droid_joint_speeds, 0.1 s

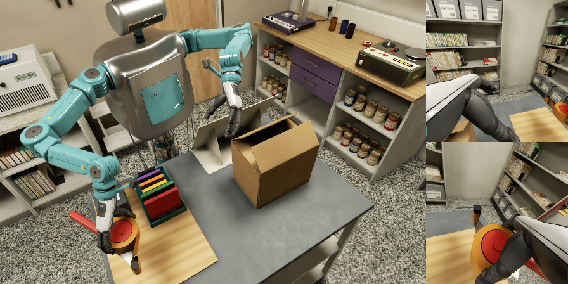R joints 74 68 -74 93 52 -81 99, 522 -474 206, 14 19 -97, 38 -92 -13, 96, tips 15 -10 123, 21 110 120, 4 109 125. L joints 108 15 -90 74 91 -45 70, 575 -84 434, -10 -65 -75, -99 15 0, 96, tips 15 12 123, 21 -104 125, 4 -106 125. Torso joints 413. Base. Camera 1054 -508 972, -56 46 -69, 69 72 -7

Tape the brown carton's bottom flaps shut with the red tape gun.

[0.01, 0.04, 0.02, -0.03, 0.31, 0.31, -1.34, 0.07, 0.005, -0.016, -0.001, 0.000, 0.000, 0.000, -0.004, -0.013, 0.001, -0.04, -0.02, 0.06, -0.07, 0.09, -0.02, -0.19, 0.00, 0.000, 0.000, 0.000, 0.000, 0.000, 0.000, 0.000, 0.000, 0.000, 0.000, 0.000, 0.000, 0.00]
